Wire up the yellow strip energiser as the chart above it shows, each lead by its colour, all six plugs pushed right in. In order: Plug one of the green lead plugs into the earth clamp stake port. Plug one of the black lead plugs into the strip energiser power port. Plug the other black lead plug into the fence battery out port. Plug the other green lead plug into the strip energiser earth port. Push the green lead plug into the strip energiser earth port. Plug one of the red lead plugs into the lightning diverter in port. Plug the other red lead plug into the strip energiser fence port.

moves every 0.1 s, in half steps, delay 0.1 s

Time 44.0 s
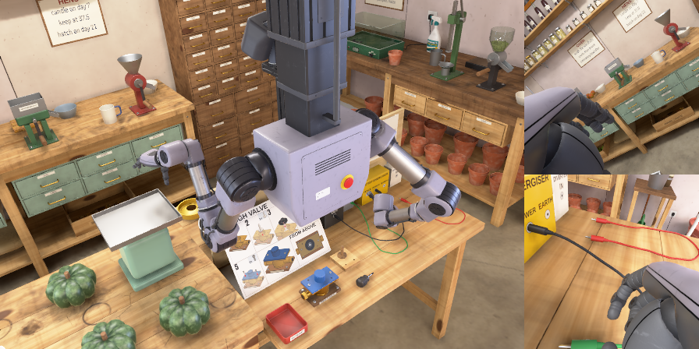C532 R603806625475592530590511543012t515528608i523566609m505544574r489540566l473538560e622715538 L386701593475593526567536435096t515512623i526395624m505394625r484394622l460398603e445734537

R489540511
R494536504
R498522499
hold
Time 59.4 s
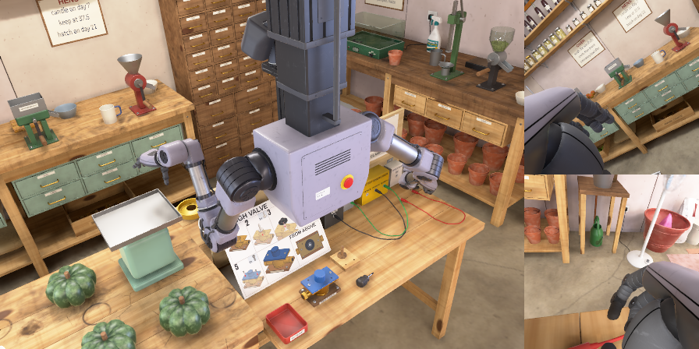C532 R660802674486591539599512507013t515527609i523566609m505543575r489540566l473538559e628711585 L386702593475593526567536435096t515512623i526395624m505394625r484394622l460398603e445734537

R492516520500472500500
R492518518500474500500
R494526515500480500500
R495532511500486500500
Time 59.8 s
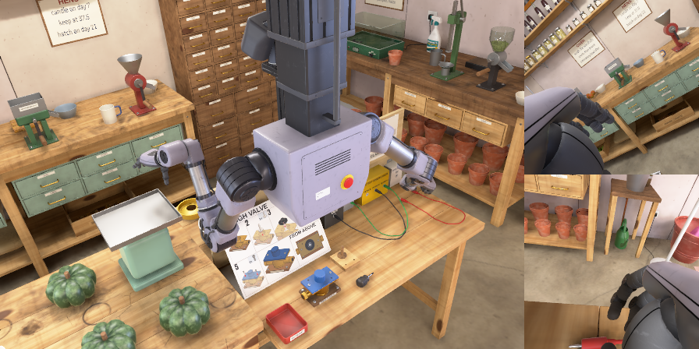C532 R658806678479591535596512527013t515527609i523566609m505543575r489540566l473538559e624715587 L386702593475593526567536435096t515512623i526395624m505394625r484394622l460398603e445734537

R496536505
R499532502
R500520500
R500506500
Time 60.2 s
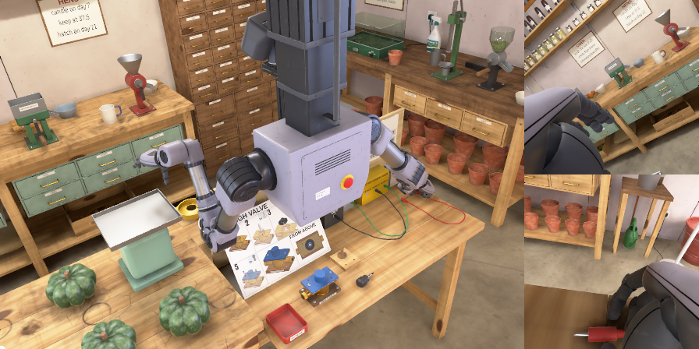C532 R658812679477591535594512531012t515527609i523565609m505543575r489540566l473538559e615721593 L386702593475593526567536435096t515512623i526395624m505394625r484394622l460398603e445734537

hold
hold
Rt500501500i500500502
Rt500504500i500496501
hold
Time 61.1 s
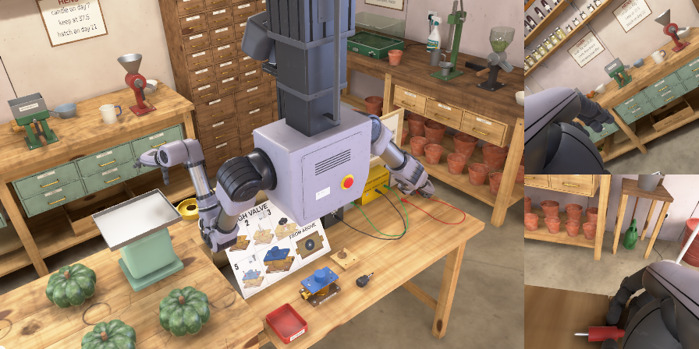C532 R658812679478591535594512531005t515531609i522560610m505543575r489540566l473538559e614721593 L386702593475593526567536435096t515512623i526395624m505394625r484394622l460398603e445734537

Rt500503500i499495500
Rt501503498i500496498m500500499
Rt502512494i499489493m500500497r500500497l500500498
Rt503520488i499483486
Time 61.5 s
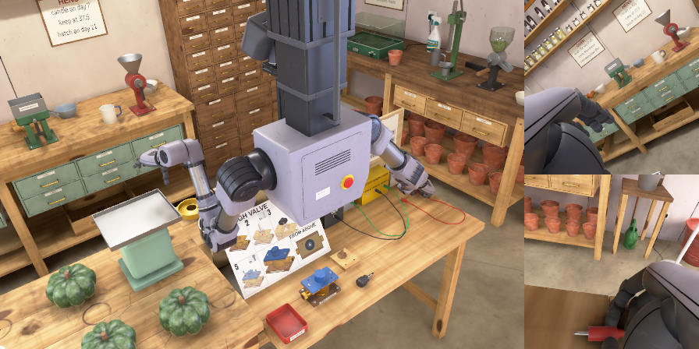C532 R658812679477591535594512531002t516533608i522556610m505543574r489540566l473538559e614721593 L386702593475593526567536435096t515512623i526395624m505394625r484394622l460398603e445734537

Rt503522488i498481486m500500497r500500497l500500497
Rt503522488i498481487m500500497r500500497
Rm500500497r500500497l500500498
Rm500500497r500500497l500500498
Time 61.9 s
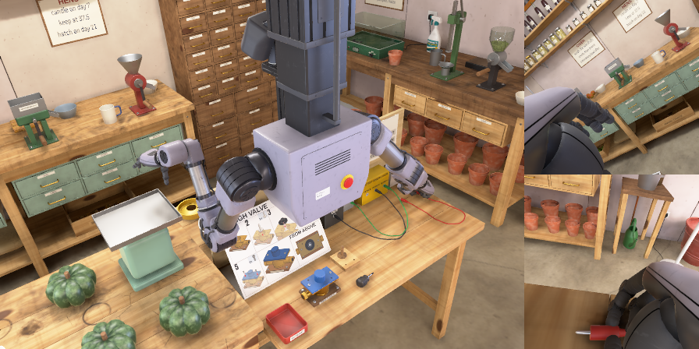C532 R658813679477591535594512531000t514535607i522554608m505543570r489540562l473538556e614721594 L386702593475593526567536435096t515512623i526395624m505394625r484394622l460398603e445734537

Rt506521488m500500497r500500497l500500498
hold
Rm500500497r500501497l500501498
R502492496
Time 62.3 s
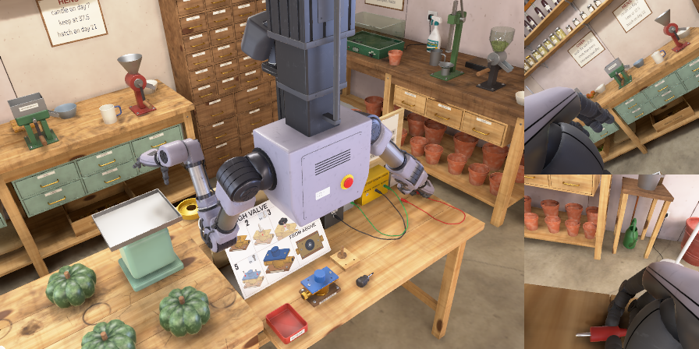C532 R658813679477591535594512531000t514535607i522554608m505543567r489540559l473538554e614721593 L386702593475593526567536435096t515512623i526395624m505394625r484394622l460398603e445734537

R502472496498502499500
R495454502495508496500t506519489i499482488m500501498r500501499l500501498
R483444510492514494500t505516492i499485491m500501498
R469454518492518494500t506518490i499483489r500501499
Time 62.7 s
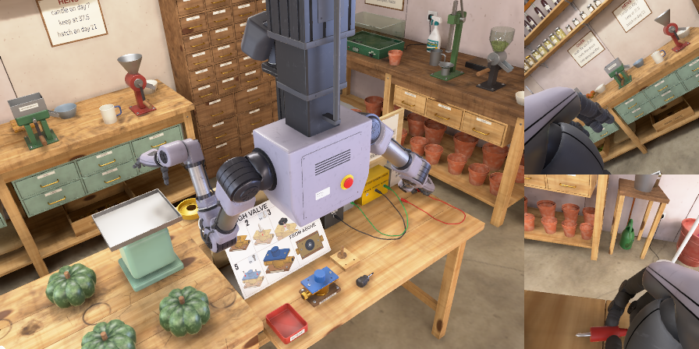C532 R657806679481592533596511526000t513535607i522554609m505544564r488542556l472539552e623716589 L386702593475593526567536435096t515512623i526395624m505394625r484394622l460398603e444734537

R462472523490520494500t506520488i498482486m500501499r500501499l500501499
R460488529490518494500t507521487i499481485l500501500
R462496534492514494500
R469500533495510496500t506520489i498482487
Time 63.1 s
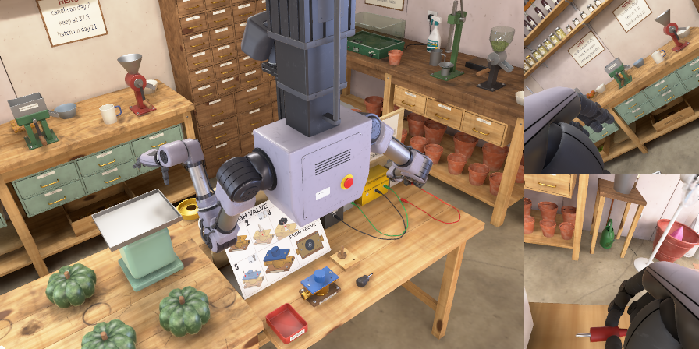C532 R651801684488595529599508514000t513535607i522554609m505545563r488543555l472540550e620717593 L386702593475593526567536435096t515512623i526395624m505394625r484394622l460398603e445734537

R477500529t506515492i499486491m500500499l500500499
R485500520t505510495i499490494r500501499l500501499
R494500510t505509496i499491495
hold
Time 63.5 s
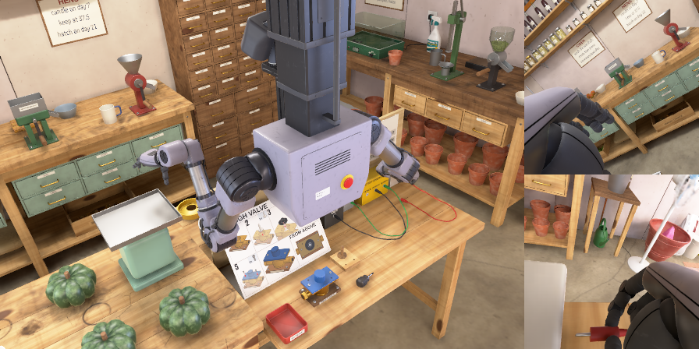C532 R646800690491596528599506509000t514534608i522554609m505545562r488543555l472541550e612720599 L386702593475593526567536435096t515512623i526395624m505394625r484394622l460398603e445734537

Rm500500501r500499501l500499501
hold
hold
R497498503505490504500
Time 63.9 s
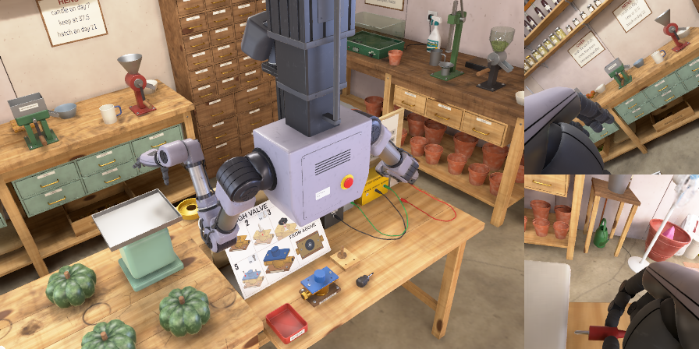C532 R645801690491596528599506509001t515533608i522554609m505545562r488543555l472540551e611721599 L386702593475593526567536435096t515512623i526395624m505394625r484394622l460398603e445734537

R496498505508482508500
R498498504508484506500t503512494i499490494
R497498507507488503500t503511495i499491495
R496500509
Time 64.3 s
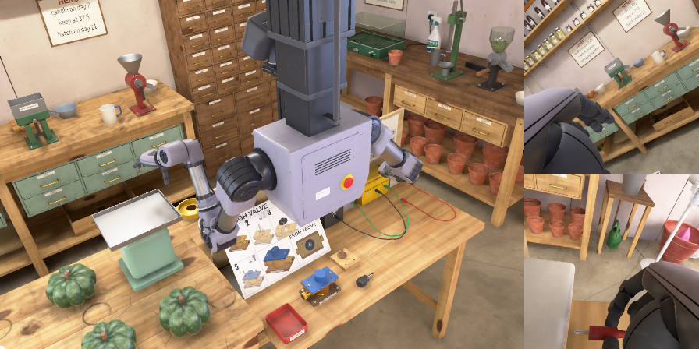C532 R645800691486594531598509518001t515533608i522554609m505545563r488543556l472540551e615719597 L386702593475593526567536435096t515512623i526395624m505394625r484394622l460398603e444734537

R496500509
R494500508
R494500508
R494500508
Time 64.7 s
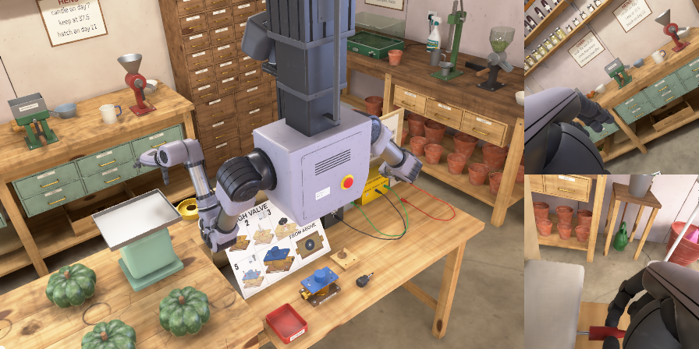C532 R644800693484594532597509521001t515533608i522554609m505545563r488543556l472540551e614720598 L386702593475593526567536435096t515512623i526395624m505394625r484394622l460398603e445734537

R491498511t503512494i499490494
R488498513t504514493i499488493
R485496515t505516491i499486491
R482494517t505519490i499484489
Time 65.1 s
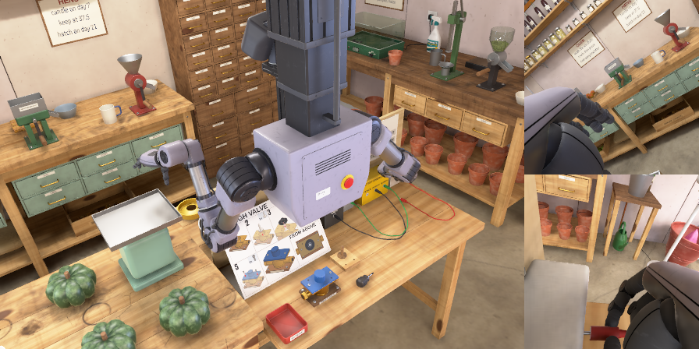C532 R643800694484594532597509521001t514534608i522554609m505545563r488543556l472540551e612720599 L386702593475593526567536435096t515512623i526395624m505394625r484394622l460398603e445734537

R482492518t506520489i499482488
R480494518t507522487i499480485
R478498517
R479500519501498503500
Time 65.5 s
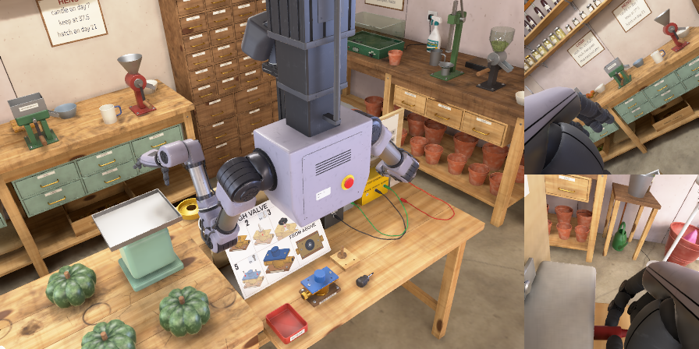C532 R642800694485594531598509520000t512536607i522555609m505545563r488543556l472540551e611721600 L387702593475593526567536435096t515512623i526395624m505394625r484394622l460398603e445734537

R482500523t508520488
R485498522
R489494517
R487492516
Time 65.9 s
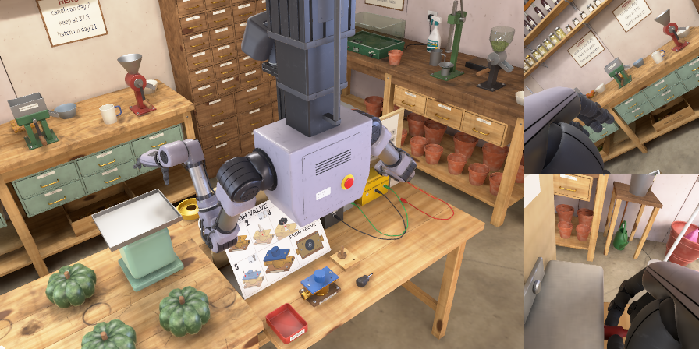C532 R641800696484594531597510521000t512536607i522555609m505545563r488543556l472540551e609721601 L386702593475593526567536435096t515512623i526395624m505394625r484394622l460398603e445734537

R483490515
R483492515
R484498517
hold
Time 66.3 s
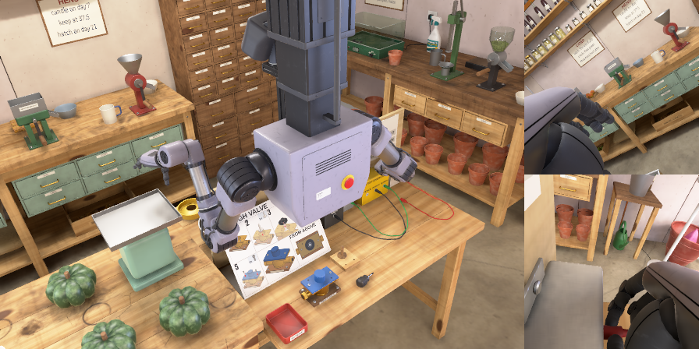C532 R641800696484594531597510520000t512537607i522555609m505545563r488543556l472540551e610721601 L387702593475593526567536435096t515512623i526395624m505394625r484394622l460398603e445734537

hold
hold
R489496511t505510495i499489493
R494498504t500500501i500499500
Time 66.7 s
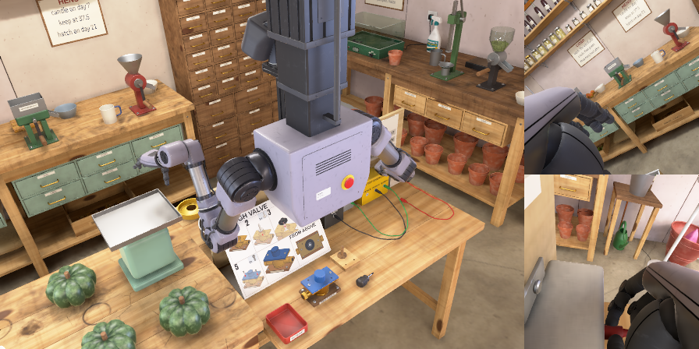C532 R641800696484594531597510521000t512536607i522555609m505545563r488543556l472540551e610721601 L386702593475593526567536435096t515512623i526395624m505394625r484394622l460398603e445734537

R497498501t500499500i500501500
R499500497
R500502496t501499499
R502500494i500500499
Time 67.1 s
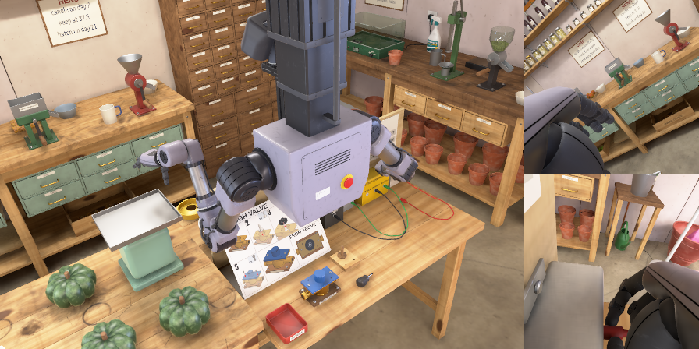C532 R641800696484593532597510521001t512535607i522557610m505545563r488543556l472540551e611720600 L386702593475593526567536435096t515512623i526395624m505394625r484394622l460398603e444734537

R510486487t500495500i500504499
R517468475t502492501i501509499m500499505r500498505l500499504
R526452463i501509500m500499506r500497506l501497505
R527448455t503497501i501505501m500500506r500498508l501498506
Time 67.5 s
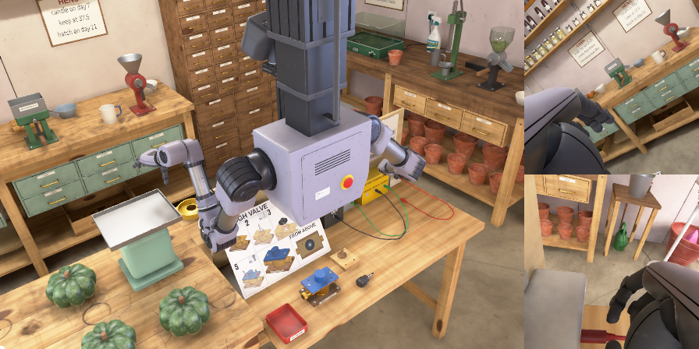C532 R644794691484593532597509521012t513528608i523565609m505544567r488541559l473539554e622714594 L386702593475593526567536435096t515512623i526395624m505394625r484394622l460398603e444734536

R521462439502496501500i500501501m500500506r500499506l500499505
R510480422503492503500m500500505r500500504
R500502409502490505500i500499500m500499504l500500502
R497516408502490505500
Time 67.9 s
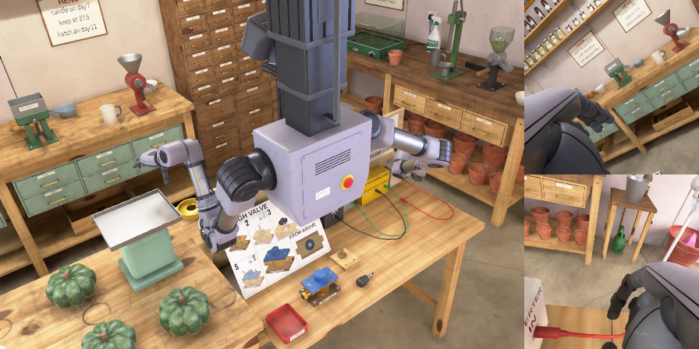C532 R647789675482593533596510526012t515528608i523566610m505544573r489540565l473538559e638695586 L386702593475593526567536435096t515512623i526395624m505394625r484394622l460398603e444734536

R496534416504490506500
R497546429502492505500m500500501
R500546452501496503500
R502536475
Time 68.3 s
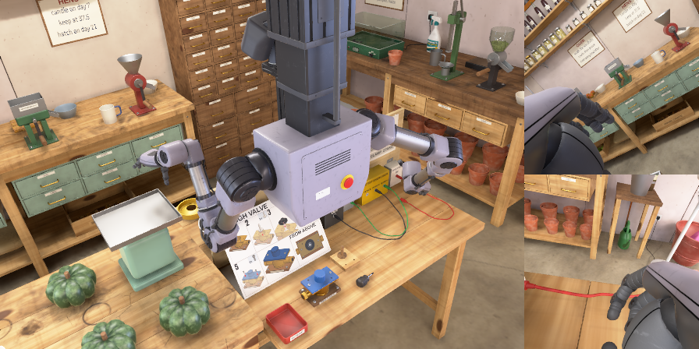C532 R646796661478592533595512530012t515528608i523566610m505543574r489540566l473538559e641694578 L386702593475593526567536435096t515512623i526395624m505394625r484394622l460398603e444734536

R500520489
R501506498500498500500
hold
R500500500
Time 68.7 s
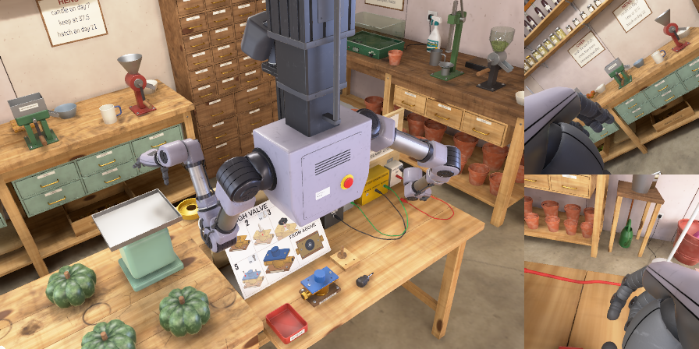C532 R646800659477591534594512532012t515528608i523566610m505543574r489540566l473538559e638700573 L386702593475593526567536435096t515512623i526395624m505394625r484394622l460398603e445734537

R497502501500502500500
R494504515500508500500
R488510530500514500500
R484524534500514500500
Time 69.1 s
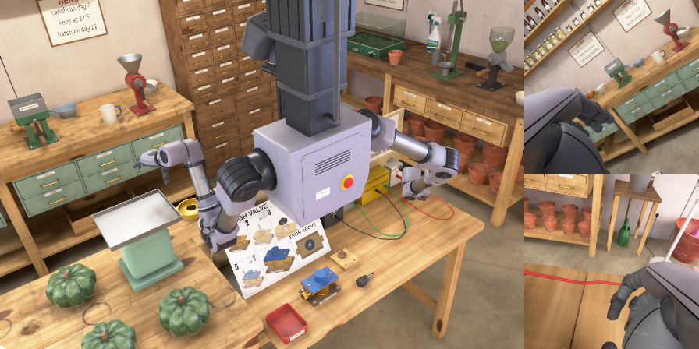C532 R645801662479591535596512526012t515528608i523566610m505543574r489540566l473538559e636704574 L386702593475593526567536435096t515512623i526395624m505394625r484394622l460398603e445734537

R482538527500510500500
R478540511500506500500
R477536497
R485530494
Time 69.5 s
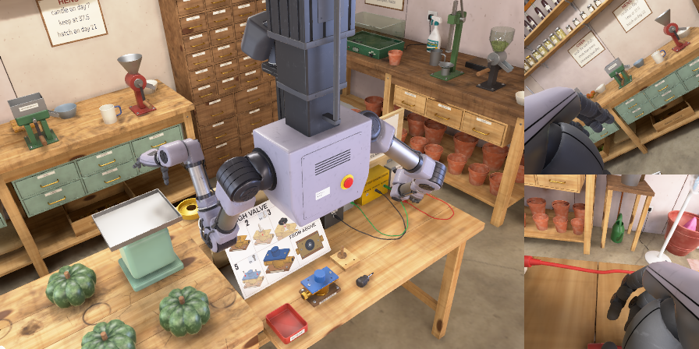C532 R641809665481591536597512522012t515528608i523566610m505543574r489540566l473538559e626716575 L386701593475593526567536435096t515512623i526395624m505394625r484394622l460398603e445734537

R495528496
R498516499
hold
R499504497
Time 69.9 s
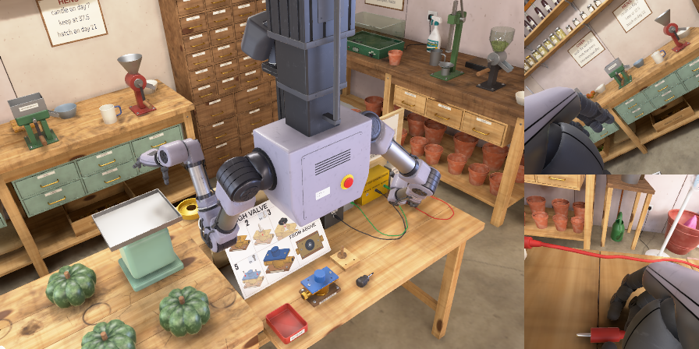C532 R640812665481591536597512522011t515528608i523565609m505543574r489540566l473538559e623719575 L386702593475593526567536435096t515512623i526395624m505394625r484394622l460398603e445734537

hold
Rt500501500i500499501
Rt500504500i499496501
hold
Rt500504500i499496500
Ri499495500
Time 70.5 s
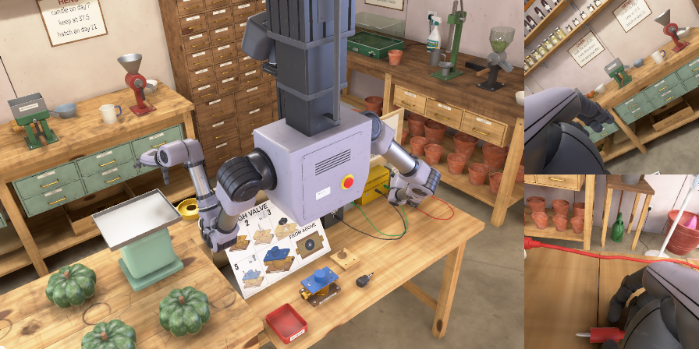C532 R640812665481591536597511522007t515531608i522562609m505543574r489540566l473538559e623719575 L386702593475593526567536435096t515512623i526395624m505394625r484394622l460398603e445734537

Rt500502500
Rt500502500i499496501
Rt500500501i500501500
Rt501507497i499493496m500500498r500500499l500500499
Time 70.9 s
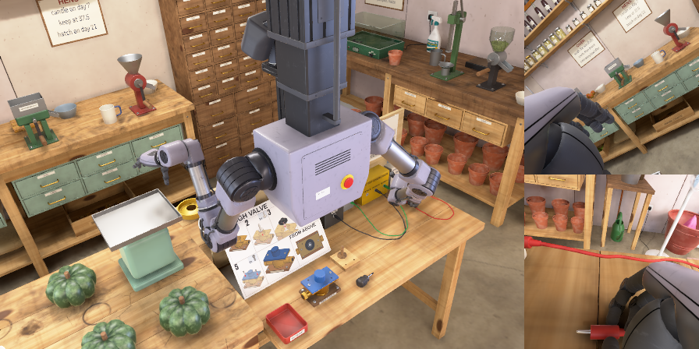C532 R640812665481591536597512522003t515533608i522557609m505543574r489540566l473538559e623719575 L386702593475593526567536435096t515512623i526395624m505394625r484394622l460398603e445734537

Rt503517492i499485491m500500497r500500497l500500498
Rt503522487i498479486m500500497l500500497
Rt503522488m500500497r500500497
Rm500500497r500500497l500500498
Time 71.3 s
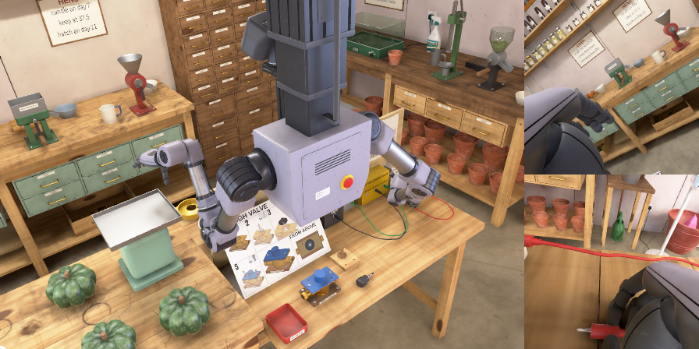C532 R640813665481591536597512522000t515535607i522555608m505544571r489540563l473538557e623719575 L386702593475593526567536435096t515512623i526395624m505394625r484394622l460398603e445734537

Rm500500497l500500498
Ri498481487m500500497r500500497l500500498
R501498498t505522488m500500497r500501497l500500498
R502480496
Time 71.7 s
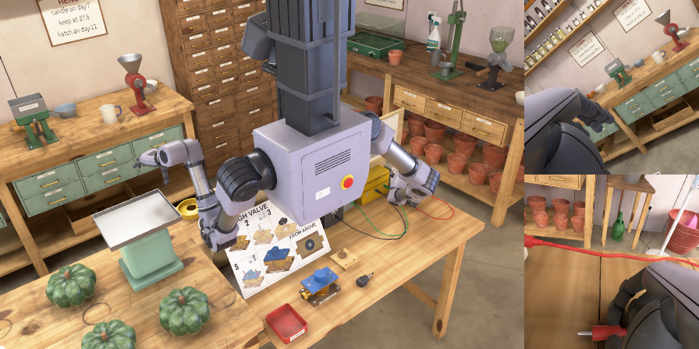C532 R640813665481591536597512522000t513535607i522555608m505544568r489540560l473538555e623719575 L386702593475593526567536435096t515512623i526395624m505394625r484394622l460398603e445734537

R502456496t506520489i499482488m500500497r500501498l500501498
R500430496498502499500t506516492i499485491m500500497r500501498l500501498
R492418492t506514493i499486492
R472424484496504498500t507517492i499484490m500501498r500501499l500501499
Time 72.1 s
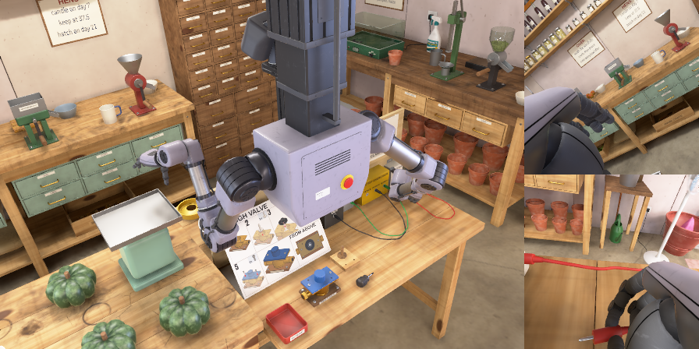C532 R640804664482592536597512521000t511536607i522555609m505544565r488541557l473538552e631711574 L386702593475593526567536435096t515512623i526395624m505394625r484394622l460398603e444734537

R450436473494506498500t507519490i499482488r500501499
R430464465493506497500t507521488i498480486l500501499
R418486458491506496500t508522487i499479485l500501499
R407496453493508497500
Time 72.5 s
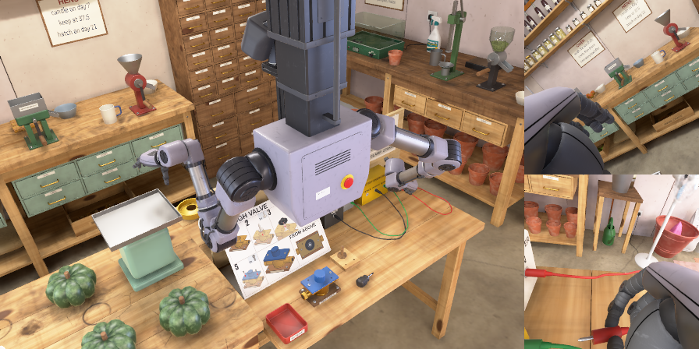C532 R629790658485593533598510516000t511536608i522554609m505545563r488543555l472540551e638700575 L386702593475593526567536435096t515512623i526395624m505394625r484394622l460398603e445734537

R409502458493508495500
R424522473493506495500
R435540490494504498500
R451546510496504498500t508521488i499481486
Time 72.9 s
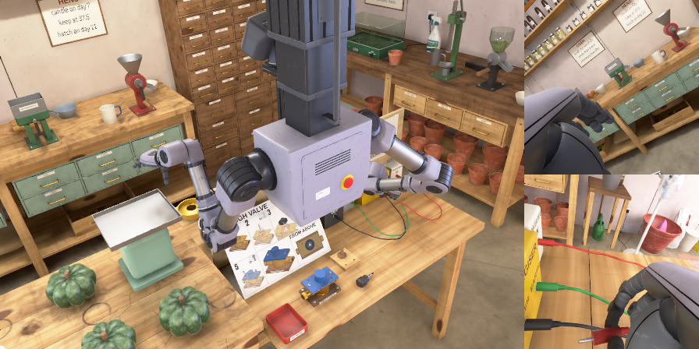C532 R611793650490595529599507510000t511536608i521554609m505545563r488543555l472540551e623720564 L386702593475593526567536435096t515512623i526395624m505394625r484394622l460398603e445734537

R467540523t507516491i499485489m500501499r500501500
R477526529t506512495i499489493r500501499l500501499
R482512527t506513494i499488492
R489502517t506512494i499489493
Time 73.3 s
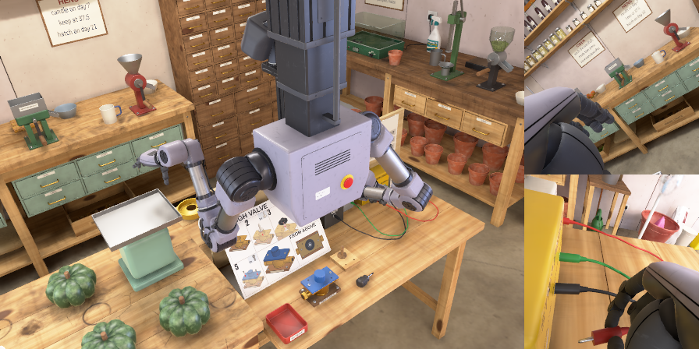C532 R605800654491596528599507509000t511536608i521554609m505545562r488543555l472540550e613728566 L386702593475593526567536435096t515512623i526395624m505394625r484394622l460398603e445734537

R496500505t505511495i499490494r500500501l500500501
hold
Rm500499501
hold
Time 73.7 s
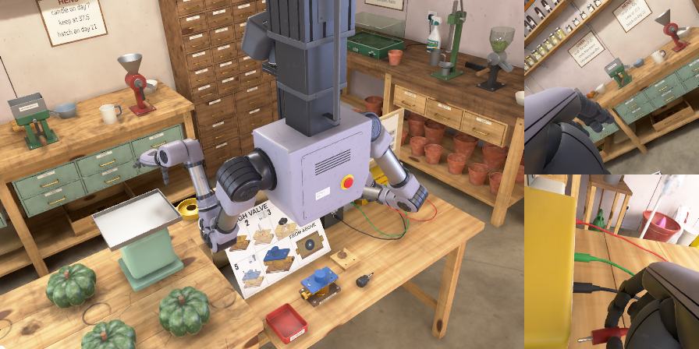C532 R603800656491596528599507509000t512535608i522554610m505545562r488544555l472541551e611730567 L386702593475593526567536435096t515512623i526395624m505394625r484394622l460398603e445734537

R500500500502502501500
R499502502508506506500
R498504504515512511500
R498502506515512511500
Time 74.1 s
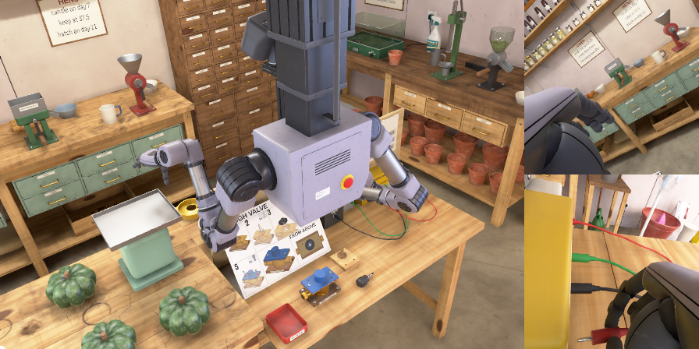C532 R603801657489593534599510505000t512535608i522554610m505545563r488544556l472541551e611730566 L386702593475593526567536435096t515512623i526395624m505394625r484394622l460398603e445734537

R496502505514510508500
R496502505509506504500
R496502505506504502500
R496500509
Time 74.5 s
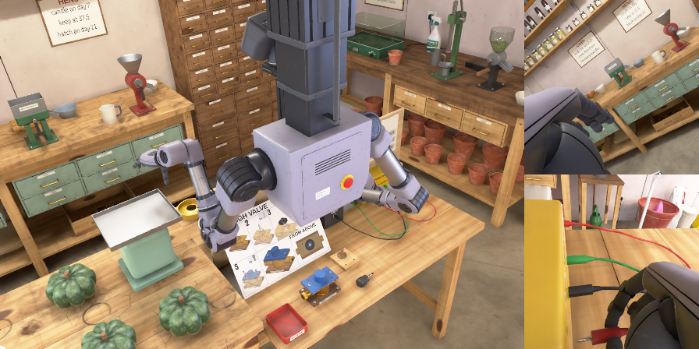C532 R602801658487590541599514500000t512535608i522554610m505545563r488544556l472541551e610730565 L386702593475593526567536435096t515512623i526395624m505394625r484394622l460398603e445734537

R496498509
R494498508
R492498510t505513494i499489493
R491496511t506515492i499487491r500499500
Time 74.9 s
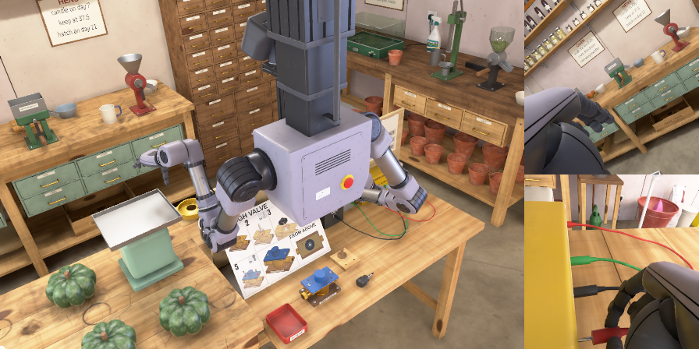C532 R601801659487590541599514500000t511535608i522554610m505545563r488544556l472541551e609731566 L386702593475593526567536435096t515512623i526395624m505394625r484394622l460398603e445734537

R489494515t507517491i499485489
R486494518t507518490i499482488
R484494517t508520488i499481486
R484492517t509522487i499479484
